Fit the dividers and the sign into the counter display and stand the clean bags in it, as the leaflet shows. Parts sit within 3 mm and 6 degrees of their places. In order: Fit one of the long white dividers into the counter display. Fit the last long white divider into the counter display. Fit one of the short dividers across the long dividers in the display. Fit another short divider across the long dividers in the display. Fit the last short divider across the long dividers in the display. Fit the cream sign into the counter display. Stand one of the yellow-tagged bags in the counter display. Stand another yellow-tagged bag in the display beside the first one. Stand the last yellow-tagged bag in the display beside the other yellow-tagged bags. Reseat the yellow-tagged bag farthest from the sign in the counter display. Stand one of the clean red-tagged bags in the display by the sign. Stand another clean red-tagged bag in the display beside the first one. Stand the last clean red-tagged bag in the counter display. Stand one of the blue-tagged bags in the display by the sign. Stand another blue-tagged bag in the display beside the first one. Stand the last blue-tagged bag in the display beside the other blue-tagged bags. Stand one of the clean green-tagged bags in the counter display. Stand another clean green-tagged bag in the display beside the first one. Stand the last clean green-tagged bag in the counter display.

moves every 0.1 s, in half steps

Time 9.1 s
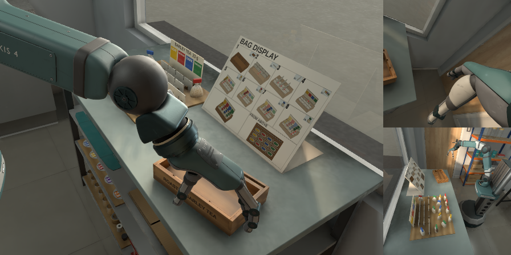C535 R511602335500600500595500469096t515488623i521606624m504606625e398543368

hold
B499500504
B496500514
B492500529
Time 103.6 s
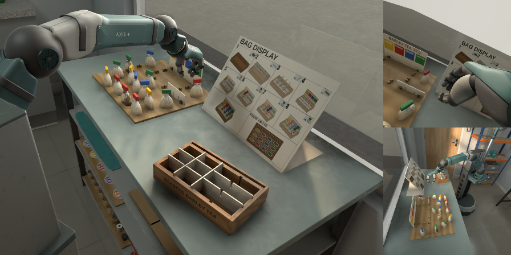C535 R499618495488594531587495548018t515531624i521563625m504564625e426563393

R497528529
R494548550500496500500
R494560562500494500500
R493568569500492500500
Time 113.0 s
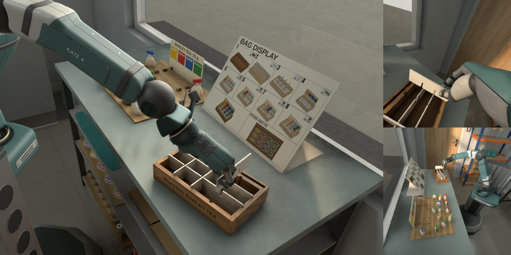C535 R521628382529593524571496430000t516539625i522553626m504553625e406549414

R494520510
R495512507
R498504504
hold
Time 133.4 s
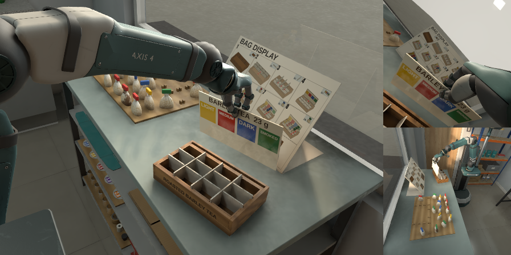C535 R530605417519597515566476571000t514538624i521552625m504552625e444537325

R497508501496500505500 B500500500
R495514502493502512500
R494518504492502514500
R494516504493502512500
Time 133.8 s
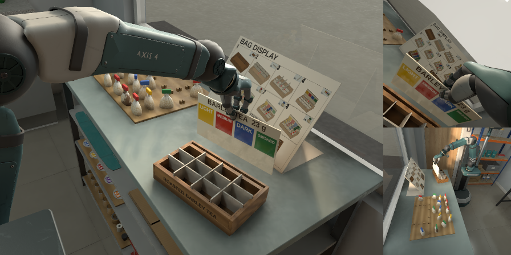C535 R529608417512599511568484571000t514538624i521552625m504552625e446538327

hold
hold
hold
R497512501
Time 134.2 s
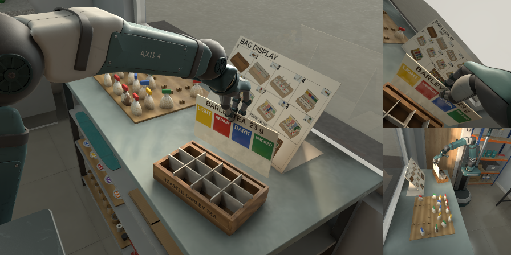C535 R529609417510599509569487571000t514538624i521552625m504552625e447538328

R497526503
R494534504t501508497
R494536504503498499500
R495528502
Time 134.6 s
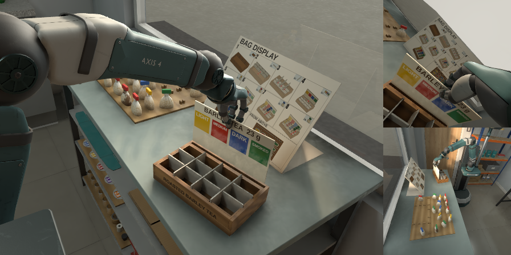C535 R528615418510599510568486572000t515538624i521552625m504552625e448539329

R498522499500500500500
R500516500
R500514500
hold
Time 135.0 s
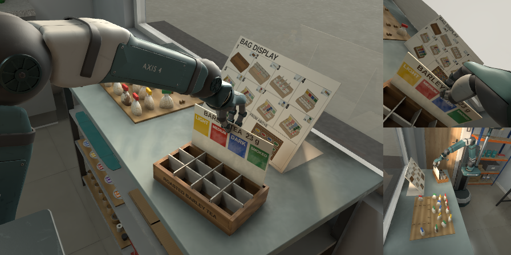C535 R528618418510599510568486572000t514539623i521553626m504553625e448539330

R500510500
hold
Rt500505499i499494498
R499504497500500500500
R497498497502498496500
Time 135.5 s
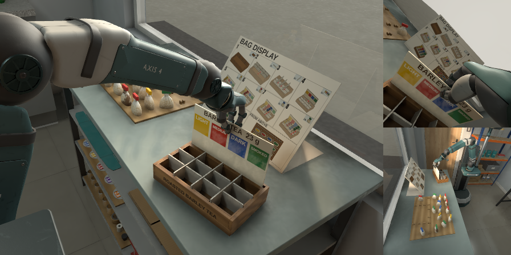C535 R528619418510599510568486572000t514539624i521552626m504553625e448539330

R497492497503498493500
R499498497
R498508499
R500516500500500500500t501507498i500496499
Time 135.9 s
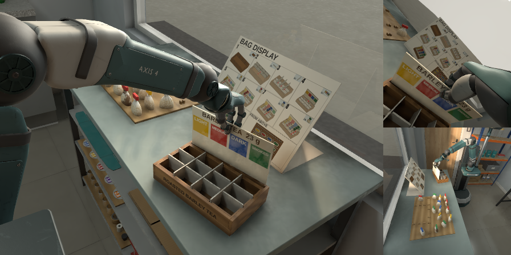C535 R527619417513598512567482572000t514538624i521552626m504553625e447538329

R500516500
R500514500
hold
hold
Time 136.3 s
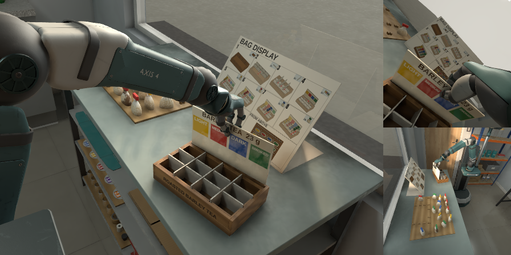C535 R527620417513598512567482572000t514538624i521552626m504553625e448539329

R503498499498502504500
R505494498499506508500
R507494499499506508500
R505498498498504506500
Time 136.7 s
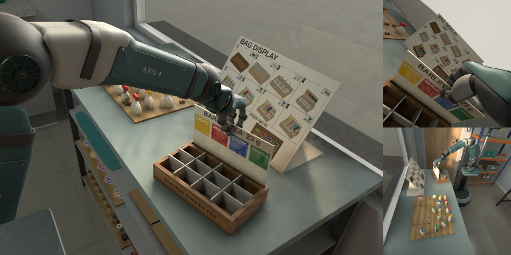C535 R528620417509599511570486570000t514538624i521552626m504553625e448539330

R503506499498502504500
R502512501
R500514500
R500514500
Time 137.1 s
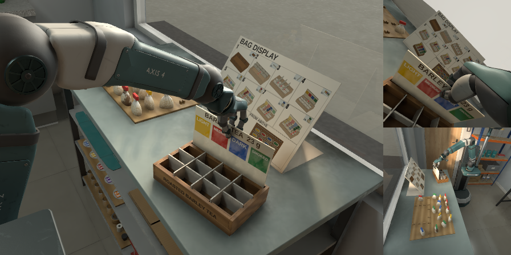C535 R528622417508599510571487569000t514538624i521552626m504553625e449539331

R500508500t502507498i499495498
hold
hold
R500500500
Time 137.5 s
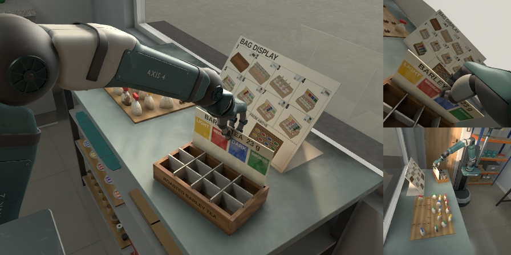C535 R528623417508599510571487570000t514538624i521552626m504553625e450540331

R500504500
R500508500
R500512500
R498512499
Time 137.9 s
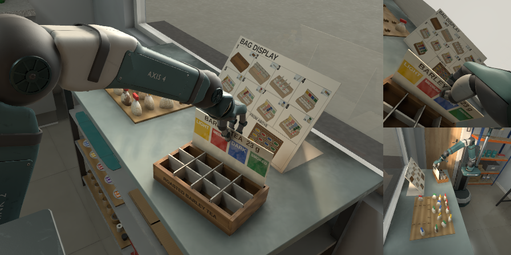C535 R528625417508599510571487570000t514538624i521552626m504553625e450540331

R498510499
R500510500
R500512500
R499512502
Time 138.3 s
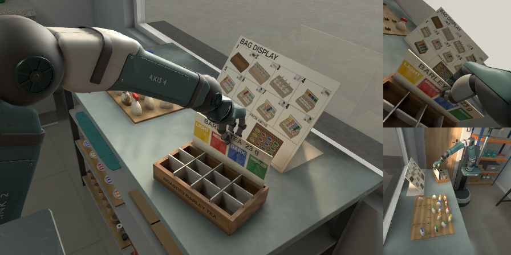C535 R528627417508599510571487570000t514538624i521552626m504553625e451540332

R497510503
R497510503
R497508501
hold
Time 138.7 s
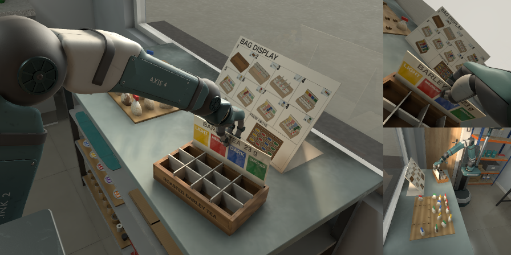C535 R528629417508599510571487570000t514538624i521552626m504553625e451541333

hold
R500500500500500500500
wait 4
Rt502504499i500497499m500499500
Rt500501500i500499500m500499500
Rt500498500i500502500m500502500
Rt500496500i500504500m500504500
Rt500492500i500513500m500509500
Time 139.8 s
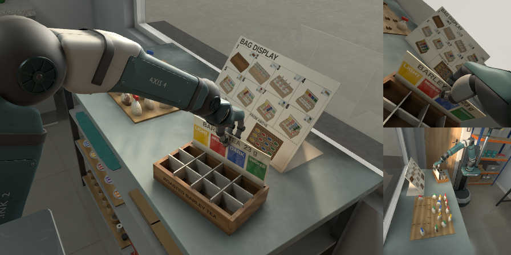C535 R528629417508599510571487570003t514536624i521553626m504555625e451541333

Rt501493500i500510499m500508500
Rt501497500i500506499
Rm500501500
R500492500i500499500
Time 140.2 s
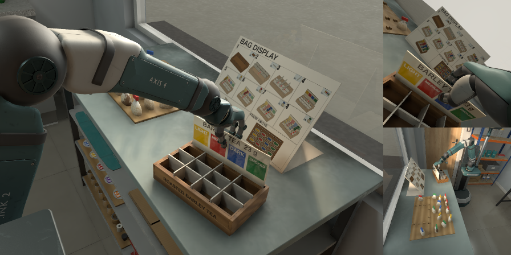C535 R528629417508599510571487570017t515531624i521563625m504562625e451541333

R500478500t500501500
R500462500t500489500i500511500m501512499
R500446500m501512500
R494442510501502503500i500510500
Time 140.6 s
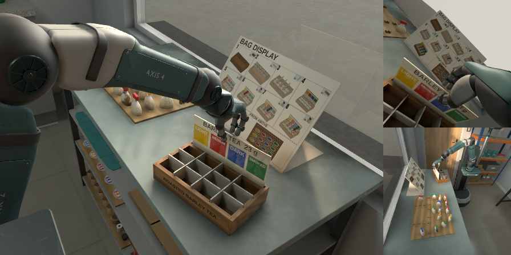C535 R528622417508599511571487570031t515524624i521570625m504570625e449539331

R479450535506506511500m500504500
R465470557509508519500
R454494574512512522500
R445510581513514525500
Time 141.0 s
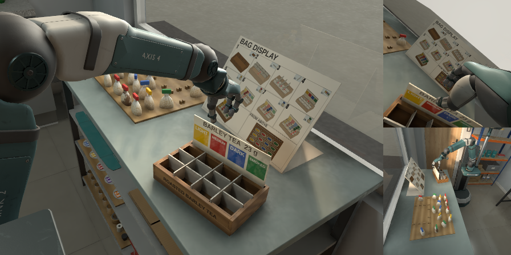C535 R521615428497599516576491564038t515520624i521573625m504574625e448540333

R439514583513514525500
R434516581511514526500
R431516577509514525500
R427514576509514525500
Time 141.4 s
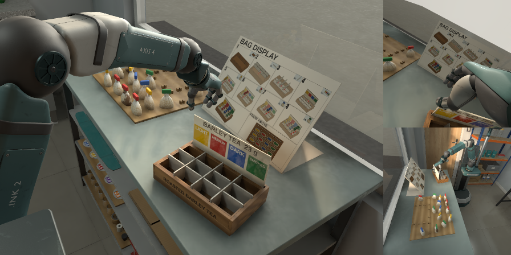C535 R507618446481595525583502556039t515520624i521573625m504574625e449544342

R424512572510514524500
R421514569508514523500
R420514566507514525500
R419514564505514524500
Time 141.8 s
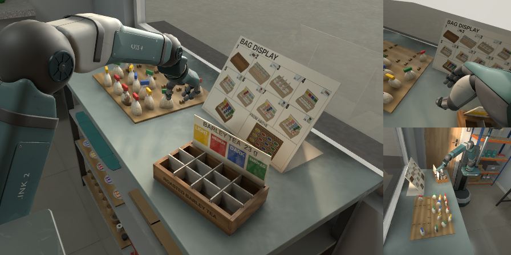C535 R490621461467588533587515547039t515520624i521573625m504574625e447547350

R419518559503514523500
R433524546503510519500
R461532525502506510500
R484530508
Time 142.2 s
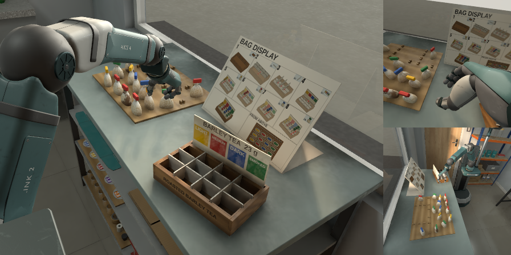C535 R477626470459583538588525540039t515520624i521573625m504574625e445551356

hold
R498504499
hold
hold
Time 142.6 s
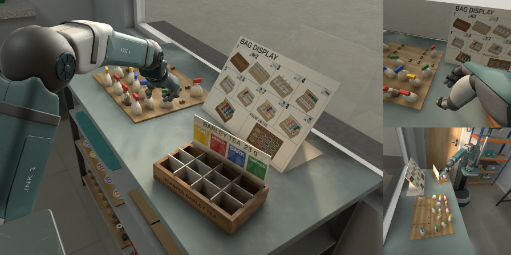C535 R477628471459583538588525540039t515520624i521573625m504574625e445551357

B503500499
B512500495
B526500489
B539499483
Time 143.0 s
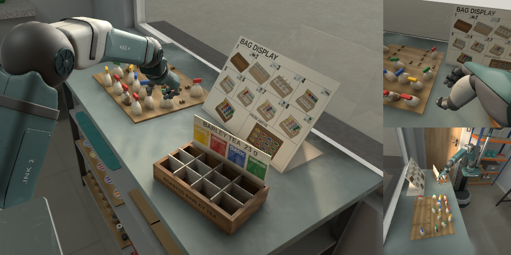C535 R476627476459583539589525539039t515520624i521573625m504574625e443551361

B550499479
B557499477
B561499476
B560499475
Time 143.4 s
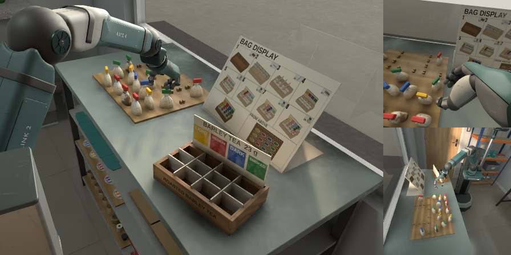C535 R477628494462583542591525532039t515520624i521573625m504574625e436551381

R503500499 B556499476
B548499479
B537499484
R498498499 B523500491
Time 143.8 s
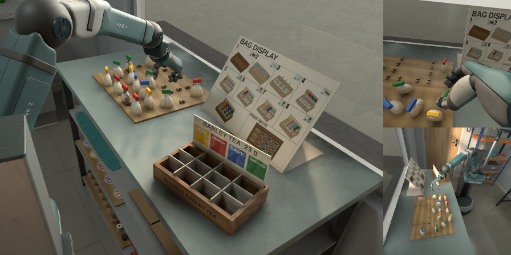C535 R479628508465583544593525527039t515520624i521573625m504574625e431551399

hold
hold
R502498496
hold
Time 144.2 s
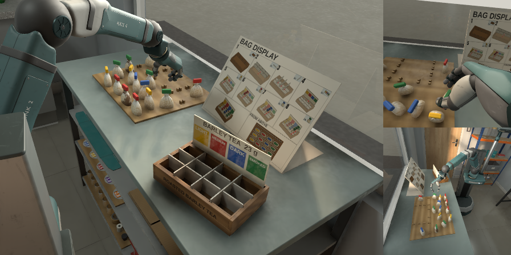C535 R479628508465583544593525527039t515520624i521573625m504574625e430551401

hold
hold
R491500516500498500500
R480502537500494500500
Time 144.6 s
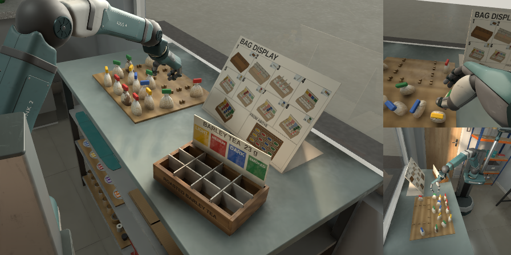C535 R477628511464583543593525528039t515520624i521573625m504574625e430551401

R468506560500490500500
R457506577500488500500
R448506584500488500500
R443506585502486501500
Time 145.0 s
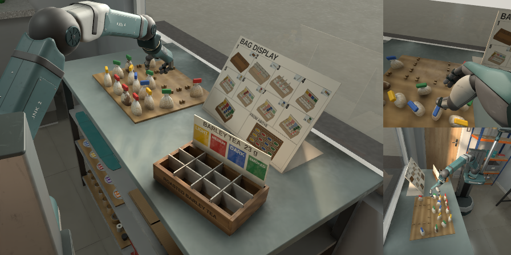C535 R468629527460583539590526536039t515520624i521573625m504574625e430559411

R441506584503486499500
R438506582502486501500
R436506580502488501500
R438506572502488501500
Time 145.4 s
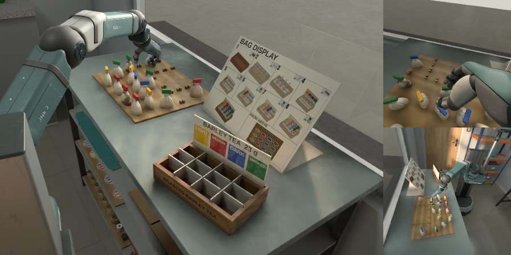C535 R455630544457583536586525545039t515520624i521573625m504574625e428573423

R449504555502492501500
R465502537502494501500
R482500518
R493500506
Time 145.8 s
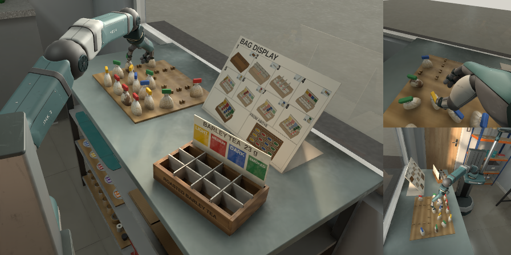C535 R449631550456583534584525548039t515520624i521573625m504574625e426583430

hold
hold
R494510504500498500500
R488524508
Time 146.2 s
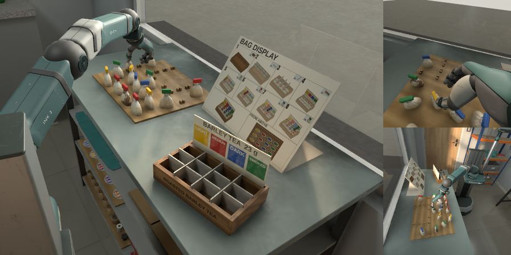C535 R448632551456583534584525548039t515520624i521573625m504574625e425583430

R481538514500496500500
R478544517500496500500
R479540513500496500500
R485526509t500506500i500495500m500495500
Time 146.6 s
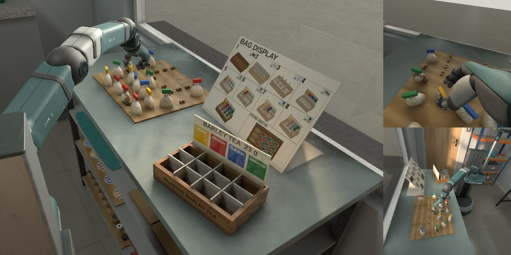C535 R444641554455583533583525551038t515520624i521573625m504574625e424588433

R492512503t500512500i500489500m500488500
Rt500508500i500491500m500492500
Ri500498500m500499500
Rt500502500i500497500m500497500
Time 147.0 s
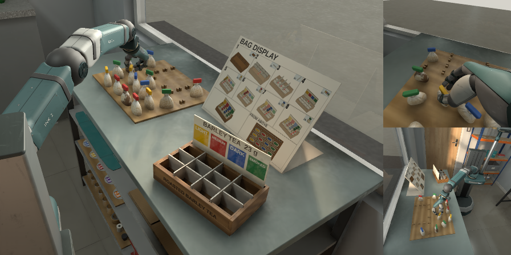C535 R443642554455583533582525551022t515529624i521565625m504566625e424589433

Rt500501500i500498500m500499500
Rt501504499i500495499m500497499
Rt500501500i500499500
Rt500504499i500497499m500498500
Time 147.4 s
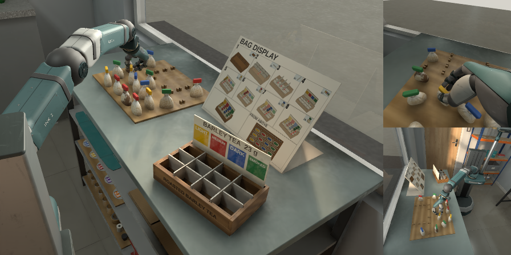C535 R443642554455583533582525551016t515531624i521562625m504563624e424589433

Rt500504499i500497499
R499500502501498498500t500505499
R499500502506492492500
R498498499513484484500m500499500
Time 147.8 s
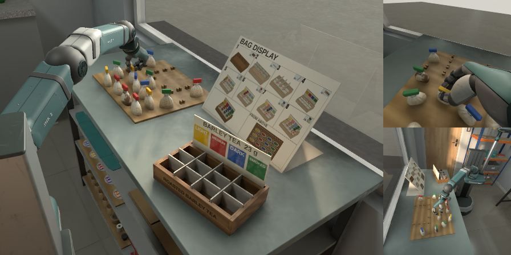C535 R443642554456583533582522553011t515535623i521560624m504562625e424588433

R497496497518474473500i500498500
R494498498520464463500
R494500500511458457500t500502500i500497500m500499500
R493498501499458456500
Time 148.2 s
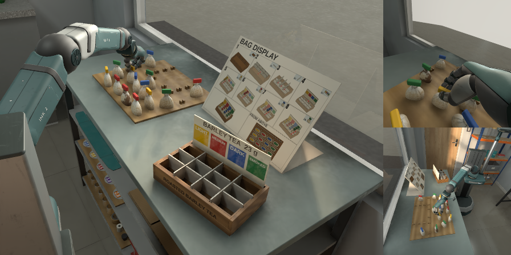C535 R443641554472590532564493576010t515535623i521559625m504561625e422579429

R494498504492456456500m500499500
R494500504490456457500t500501500m500499500
R493500501490456457500t501500500i500499500
R491502501490456457500t500499500
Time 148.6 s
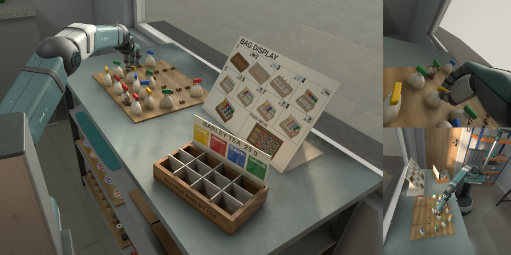C535 R442642554495598520532483593009t516535624i521559625m504560625e421581430

R491502501490456457500
R491502501492458458500
R494502500494468467500
R496500500496478479500t500501500
